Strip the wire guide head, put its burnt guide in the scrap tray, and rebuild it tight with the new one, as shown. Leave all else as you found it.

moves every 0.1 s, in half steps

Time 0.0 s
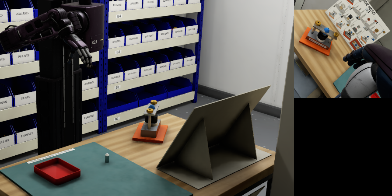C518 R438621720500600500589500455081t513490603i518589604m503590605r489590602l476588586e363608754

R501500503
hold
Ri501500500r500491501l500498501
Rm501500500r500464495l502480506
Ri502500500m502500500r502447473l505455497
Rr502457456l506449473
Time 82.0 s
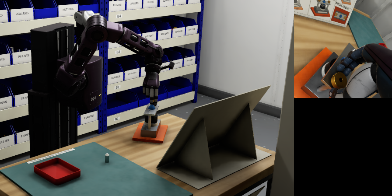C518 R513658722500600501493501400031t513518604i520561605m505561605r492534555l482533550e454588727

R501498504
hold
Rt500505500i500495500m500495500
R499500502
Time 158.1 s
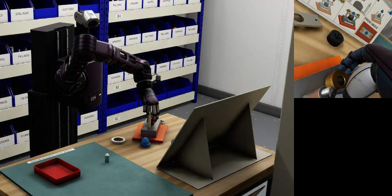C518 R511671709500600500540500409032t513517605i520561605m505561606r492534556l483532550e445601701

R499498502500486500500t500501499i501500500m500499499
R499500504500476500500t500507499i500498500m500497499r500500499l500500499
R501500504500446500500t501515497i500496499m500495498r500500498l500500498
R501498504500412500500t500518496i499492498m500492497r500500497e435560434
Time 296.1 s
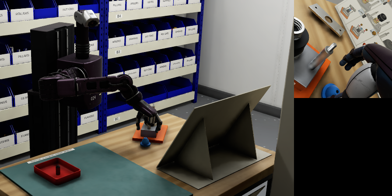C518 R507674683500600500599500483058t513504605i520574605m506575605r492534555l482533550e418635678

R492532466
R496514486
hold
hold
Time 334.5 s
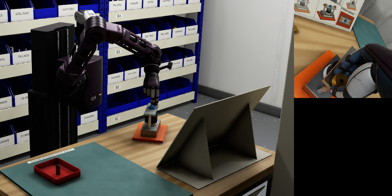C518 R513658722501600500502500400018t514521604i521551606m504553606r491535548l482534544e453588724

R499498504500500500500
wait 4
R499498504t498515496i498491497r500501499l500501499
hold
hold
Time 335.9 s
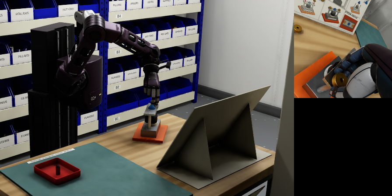C518 R513658722501600500513500401023t513519605i521554606m504556607r492536547l481536542e451587724

R499500504500404500500t500497500i499510499m501507499l500499502e439522417
R499500504500386500500t500501500i499507499m501504499r500498505l500499503e432556376
R499500502500384500500i499502500r500499503l501498505e436588363
R500500500500384500500i500499500m501499500r500499506l501499503e442606375
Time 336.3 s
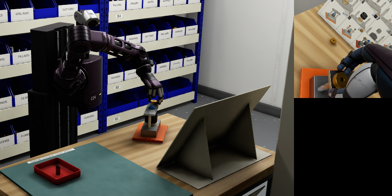C518 R513658723500600500577500436032t513517605i520562605m505562605r492534551l481534546e439597702

R500500500500386500500
R501498503500388500500i500499500m500499500r500500504l500500501
R501498503500388500500
R501500503500388500500r500500501l500500501
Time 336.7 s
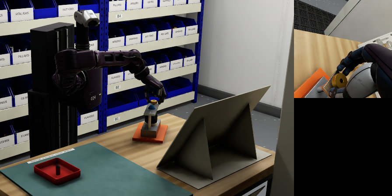C518 R513658723500600499599500512030t513518605i520561605m505561606r492534555l482534548e431615687

R502500501502388501500l500500501
R502500501502388501500e538546487
R501500503502390501500e552528501
R501498504502420501500
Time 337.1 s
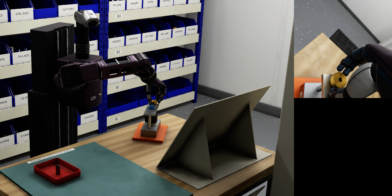C518 R513658722500600499561500579030t513518605i520561605m505561605r492534556l482534549e438624684

R501498504502464501500l501500501
hold
R497500503500500500500
Rl500499500
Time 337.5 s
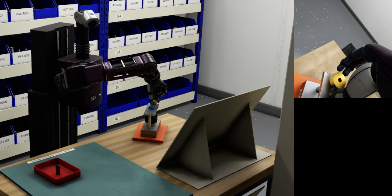C518 R513658722500600500548500588030t513518605i520561605m505561605r492534556l482534550e441625684

Rt500504500i500496500m500496500
Rt500505500i500495500m500495500
Rt500505500i500494500m500495500
R501500503500502500500t499500500i500494500m500494500
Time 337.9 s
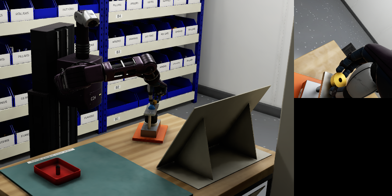C518 R513658722500600500548500588024t513520605i520556606m505556606r492534556l482533550e441625684

R501500504500506500500i500494500m500494500
R501500504500514500500i500498500m500494500
R499500502500524500500t500506499i500498499m500499499
R498500499498554499500t501514497i499497499m500498498r500500499l500500499e465480499
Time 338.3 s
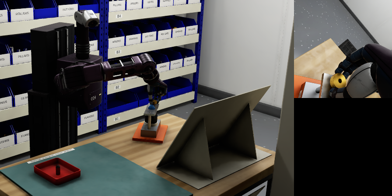C518 R513658723500600500557500582021t512518605i520552606m505552606r492534556l482533550e439625684

R500498500498588499500t502519495i499493498m500495497r500500497l501500498
R499498502500608500500m500493497
R501498504501612498500t503517495i498490496m500492496l501500498e466440525
R501498504500612500500i498491497r500500498l500500498
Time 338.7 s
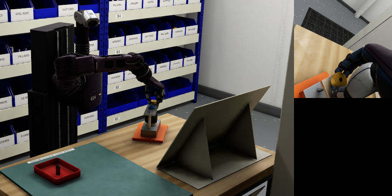C518 R513658722500600500596500527018t511522604i520552605m505553605r492534553l483533548e431615686

R499498504500614500500t504517495r500500498e515440539
R499498504500616500500t505517495r500500498l500500498
R501498504499618497500e554430566
R501498504498618499500m499491497r500500498l500501498e564426587
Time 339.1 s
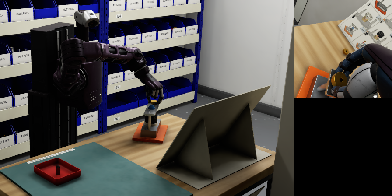C518 R513659722500600501585500448018t511522604i520553605m506553605r492533551l482533545e437602697

R501498504500616500500e566428604
R501498504499616502500e568430624
R501498504497616501500t506516496i498491497r500501498l500501499e569446628
R500498506497584501500
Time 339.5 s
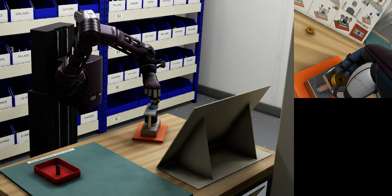C518 R513659722500600500520500402018t512522604i520553605m505553605r492534549l482534544e450589720

R500498506500540500500
R501498504
hold
Rt503515496m500493497r500501499
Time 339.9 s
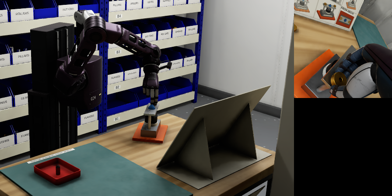C518 R512658722501600500502500400018t513522605i520553606m505553605r492534548l482534543e453588724

Rt501507499i500496499m500497499
R503498505500498500500t500499500i500501500m500501500r500499500
R503498505500488500500t500497500i500503500m500502500r500499501
R503498505499476502500t500495500i499504500m500504500e485496493
R501500504499446502500t500495500i500506500m500507500r500500503l500499502
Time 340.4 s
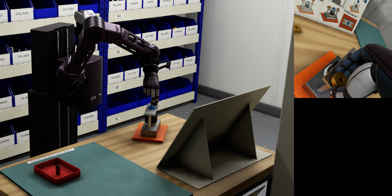C518 R513658722501600500511500401025t513519605i520556606m504556606r492534548l482534543e451588723

R501500504499412502500t500498500m501506499r500499503l500499503
R499500504502392501500r500500505e433544391
R499500502502386501500t500501500m501500500l501499504e434578368
R500500500500386500500m500499500e441598375
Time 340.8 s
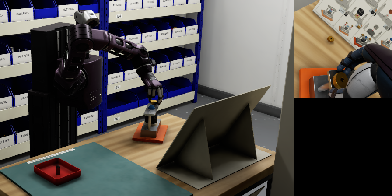C518 R513658723500600500573500431032t513517605i520561606m505562605r492534553l482533547e440596704

R500500500500384500500i500499500r500500502l500500503
R499500502500386500500
R501500503500388500500r500500502l500500501
R501500503500390500500
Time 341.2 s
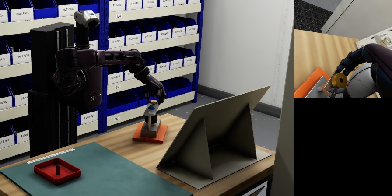C518 R513658722500600499600500506031t513517605i520560606m505561605r492534555l482533550e431613687

R501500503502390501500
R499500502502388501500e531550483
R499500502502388501500
R501498504502408501500e549520504
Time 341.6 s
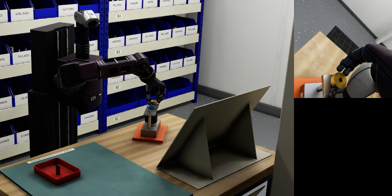C518 R513658722500600499565501576030t513517605i520560606m505561605r492534556l482533550e437624684

R501500504502452501500
hold
hold
hold
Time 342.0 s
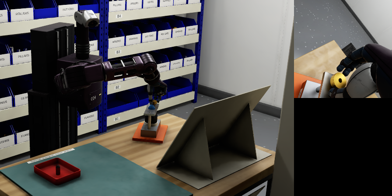C518 R513658722501600500548500588030t513517605i520560606m505561605r492534556l482533550e441625684

hold
hold
R499500502
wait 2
Rt500506500i500493500m500495500
R499500502500502500500
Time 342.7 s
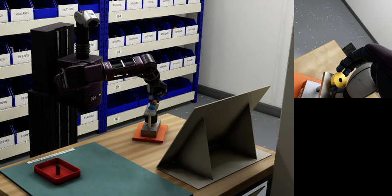C518 R513658722500600500548500588025t513520605i520557606m505558605r492534556l482533550e441625684

R499500502500504500500t500506500i500493500m500495500
R499498502500506500500t500500499i500493499m500495500
R501498503500514500500i500498499m500495500
R501500503500528500500m500495500
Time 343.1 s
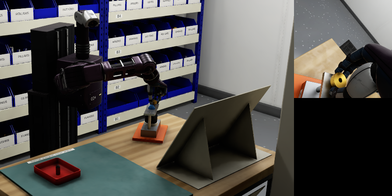C518 R513658722500600500555500584021t513519604i520553606m505553606r492534556l482533550e440625684

R497500501500562500500t500507499i499496499m500500499e458478499
R498500499500594500500t501514497i499493498m500498498r499500498l500500498
R497498501500610500500t502518495i498490497m500495497
R499498502501612498500t503518496i498489497m500493497r500500497l501500498e472436528
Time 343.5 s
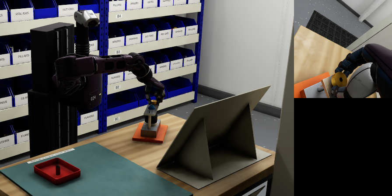C518 R513659722499600500594500533019t511522604i520553606m505554605r491534554l482533548e432618685

R499498504498610499500m500492497l501501498e492432535
R499498504498610499500r500500498e521454532
R501500503500612500500t504516495i498488496r500500498l500500498
R501500503501616498500
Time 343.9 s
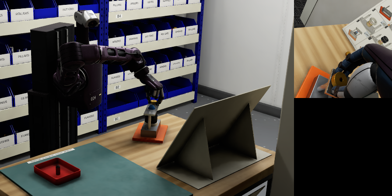C518 R513659722500600501590500456018t511522604i521553606m506554605r492534551l482533546e434607692

R501500504498618499500t505516495i498489496r500500498l500500498e565418591
R501500504497618501500e567412615
R499500504497616501500t506517496r500500498l500501498e566424630
R499500504499614502500e565446629
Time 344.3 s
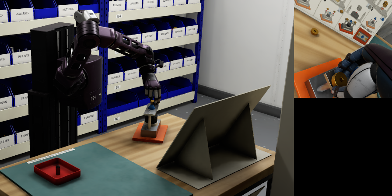C518 R513659722501600500527500404018t511522604i521552606m506554605r492534549l482534544e447591714

R501498504499580502500
R501498504497536501500t506517495r500501499l500501499
hold
R501498504500500500500
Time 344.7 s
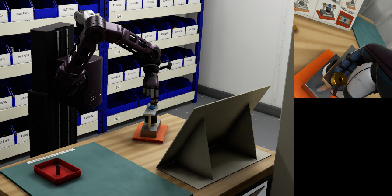C518 R512659722501600499502499400018t513522605i521553606m506554605r492534548l482535543e453588724

Rt504514496i497490497m499493497r500501499
R501498504500498500500t502506499i499496499m500497499
R503498505500496500500t500499500i500501500m500501500r500499500
R501500504500488500500t500497500i501502500m501503500r500499501
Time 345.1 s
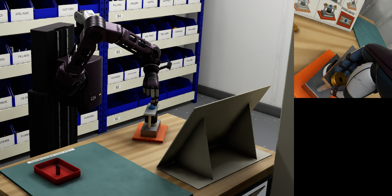C518 R513659722501600500504500400021t512521605i521555606m506555606r492534548l482535543e453588724

R501500503500474500500t500495500i500504500m500504500e484496491
R501500503499442502500t500494499i500508499m500506499r500500502l500499503
R501500503499410502500t500498500i499507499r499501504
R499500504500392500500i499503500m500502500r500500504l500499505e434548389
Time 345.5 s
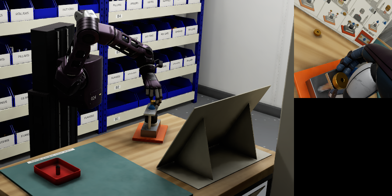C518 R513659722500600500550500413032t512517604i521562605m506561605r492534551l482534546e446588717

R499498504500386500500i499500500l500499503e435582367
R500500500500384500500t500501500r500500502l500500502e439602372
R500500500500384500500r500500502l500500501e447608394
R499500502500384500500l500500501
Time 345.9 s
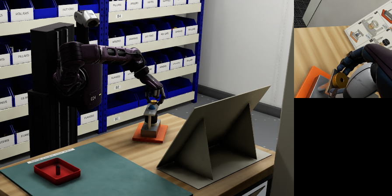C518 R513659722500600499598500479031t512518605i520561605m506561605r492534554l482534548e434607692

R500500500500384500500r500500502
R501500503502386501500l501499501
R501500503502388501500
R501500503502388501500
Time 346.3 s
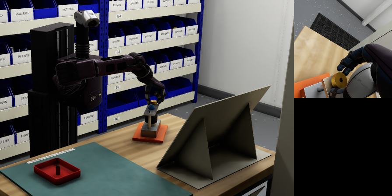C518 R513659722500600499583501556031t512518605i520561605m506561605r492534555l482533550e433621684

R499500502502388501500e553530499
R501500503503416499500
R501498504503460499500
hold
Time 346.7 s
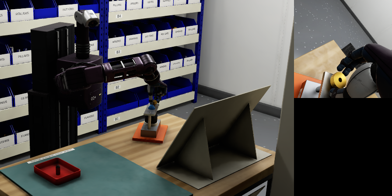C518 R513658722501600501548499588031t512518605i520561605m506561605r492534555l482533550e441626684

hold
Rt500503500i500498500m500498500
R499500502497502501500t500505500i500495500m500495500
R499500502497504501500t500505500
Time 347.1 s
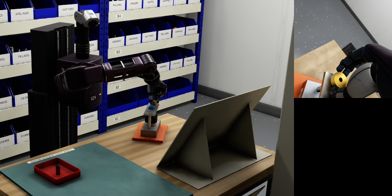C518 R513659722500600500549500587025t512520605i520558605m506558605r492534555l482533550e441626684

R499500502500506500500t500502500i500495500m500495500
R501498503500514500500t500499500i500495500m500495500
R501498503500528500500i500495500m500495500
R499500502500562500500t501505499i500499499m500499499e458478499
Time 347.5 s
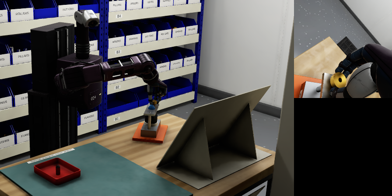C518 R513659722500600500562500579022t512519605i520553606m506553606r492534555l482533550e439625684

R497500501500596500500t501513497i499498499m499498498r500500499l500500499
R497500503501610498500t503519495i499495498m499495497r500500497l500500498
R499498504501612498500t504518495i498493498m499492497
R501498504500612500500i498492497l501500498
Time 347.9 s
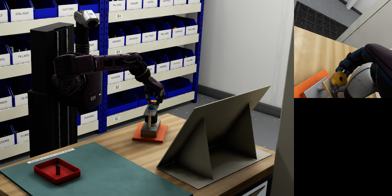C518 R512659722500600500599500514019t510523604i520555605m505554605r492534553l482533548e431616686

R503498505500614500500r500500498l501501498
R501498504498618499500i499492498r500500498
R501498504498618499500r500500498l500500498
R503498505498616499500e563424589
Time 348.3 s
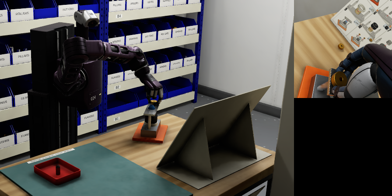C518 R512659722500600501577501437018t510523604i520554605m505554605r492534551l483533545e438603696

R503500505498618499500r500500498l500500498e566414619
R501500504497618501500e566422638
R501498503497612501500e565446629
R501498503498576499500t506516496r499501498l500501499
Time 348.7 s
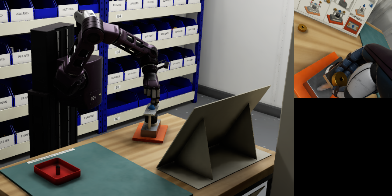C518 R513659722500600500509500400019t511523604i520554605m505554605r492534549l482533544e451588721

R501498503498532499500
hold
hold
Rt503513496i499493498m500494497r500501499l500501500
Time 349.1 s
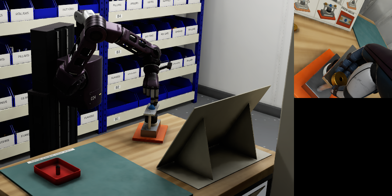C518 R512659722500600500503500400019t512523604i520554605m505554605r491535548l482534543e453587725

R501498503500496500500t501505499i500497499m500498499
R501498503500486500500t500499500i500501500m500501500r500499500l500499500
R501498503500470500500t500497500i500503500m500503500r500499500l500499500e478496489
R501500503500436500500t500495500i500505500m500505500
